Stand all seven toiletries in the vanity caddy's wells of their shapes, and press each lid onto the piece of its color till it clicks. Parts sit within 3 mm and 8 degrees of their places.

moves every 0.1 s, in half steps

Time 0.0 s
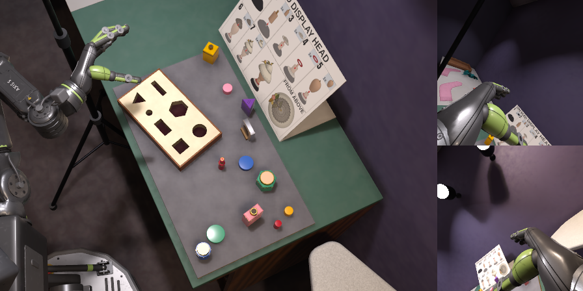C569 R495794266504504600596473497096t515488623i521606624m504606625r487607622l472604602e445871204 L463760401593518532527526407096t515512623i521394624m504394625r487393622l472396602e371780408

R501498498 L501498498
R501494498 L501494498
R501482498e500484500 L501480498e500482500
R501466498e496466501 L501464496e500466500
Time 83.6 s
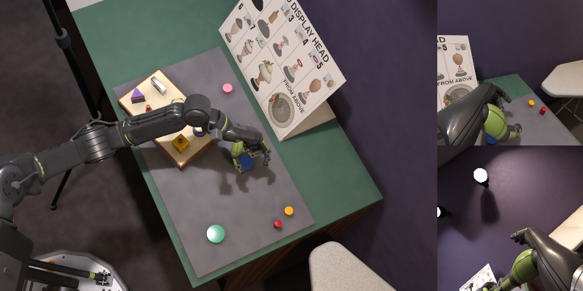C569 R478770238530504595592473472096t515488623i521606624m504606625r487607622l472604602e414847191 L541836366527576440406507466032t515486624i515421625m506456574r490460566l479461560e436833375

L579536439484486498500
L574546444485486496500
L564554449487486496500
L546558461488488499500
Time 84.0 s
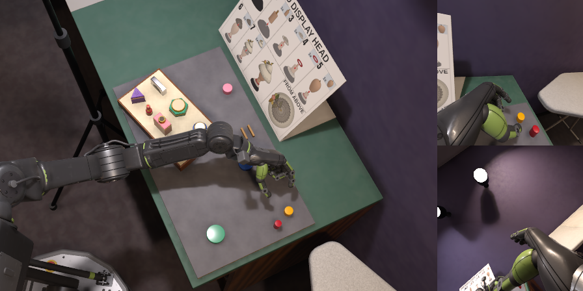C569 R478770238530504595592473472096t515488623i521606624m504606625r487607622l472604602e414847191 L558846354535568435410503456032t515486624i515421625m506456574r490460566l479461560e446834363

L528556475490490499500
L511542489494492498500
L501526498
L496514499
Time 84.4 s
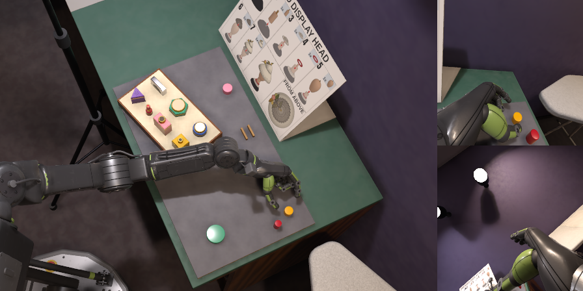C569 R478770238530504595592473472096t515488623i521606624m504606625r487607622l472604602e414847191 L563854350538564433413502451032t515486624i515421625m506456574r490460566l479461560e447835358

L496504499
L498500499
hold
hold
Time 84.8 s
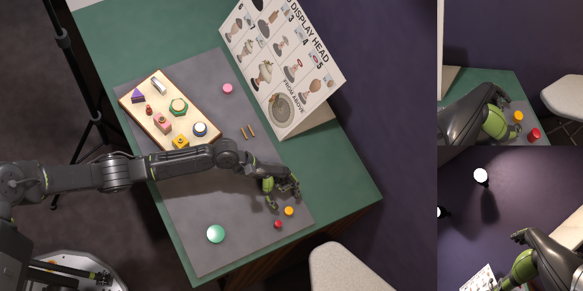C569 R478770238530504595592473472096t515488623i521606624m504606625r487607622l472604602e414847191 L562856351538564433413502451032t515486624i515421625m506456574r490460566l479461560e447835357

hold
L500506492t500495500i500504500
L504514487
L507520483t500495500i500504500
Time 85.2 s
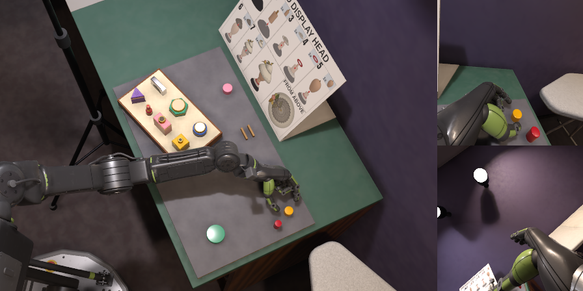C569 R478770238530504595592473472096t515488623i521606624m504606625r487607622l472604602e414847191 L563859349538564433413502451027t515482624i515424625m506456574r490460566l479461560e448835356

L507518481t500496500i500504500
L505518483t500496500
L503514488i500503500
L500508494t500496500i500503500
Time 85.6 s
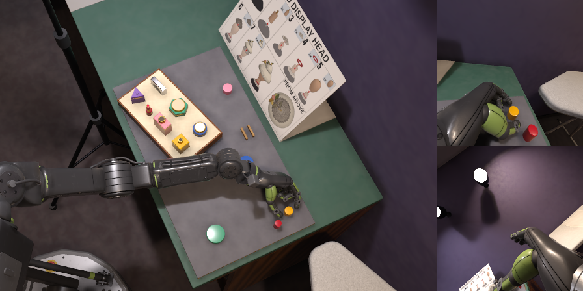C569 R478770238530504595592473472096t515488623i521606624m504606625r487607622l472604602e414847191 L565863346538564433413501451021t515478624i516428625m506456574r490460566l479461560e449835354

L499502498t500496500i500503500
Lt500496500
Lt500496500i500503500
Lt499496500i499503500
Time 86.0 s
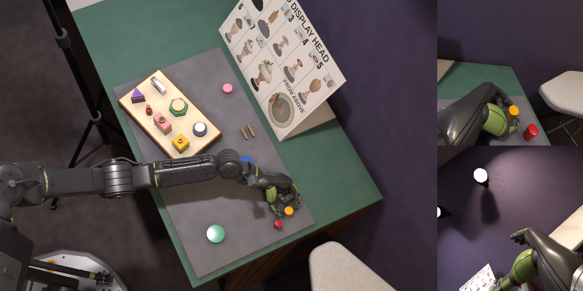C569 R478770238530504595592473472096t515488623i521606624m504606625r487607622l472604602e414847191 L565863346538564434413502451016t515474624i516430625m506456574r490460566l479461560e449835353

Lt499496500
Lt500496500i500503500
Lt500496500i500503500
Lt500496500i500504500
Lt500498499i500502499
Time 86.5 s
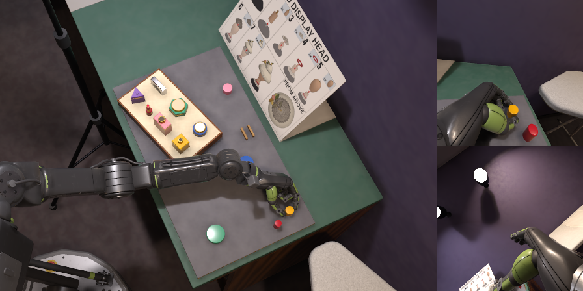C569 R478770238530504595592473472096t515488623i521606624m504606625r487607622l472604602e414847191 L565863346538564433413502451010t515469625i515433625m506456574r490460566l479461560e449835353

L498494499t501492497i501508498m500500498r500500498l500500498
L496478501500502500500t501485495i502514496m500500497r500500497
L493458504500504500500t501484495i502515496m500500497l501500497
L475440514500506500500m500500497r500500497
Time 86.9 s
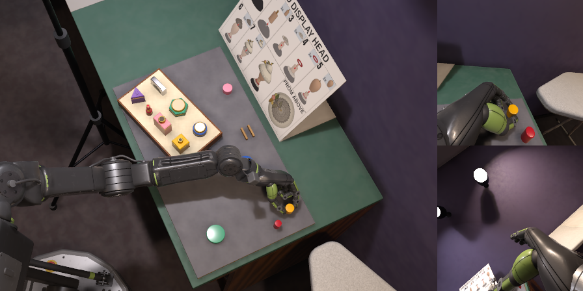C569 R478770238530504595592473472096t515488623i521606624m504606625r487607622l472604602e414847191 L564857346537564433412501453008t515468624i515434625m506456571r490460563l479461557e449835355

L455426527500508500500t502485495m500500497r500500497l501499498
L438430536500510500500i502515495m500500497l500500498
L428440542498512499500m500500497r500500497l500500498
L421452546498512499500
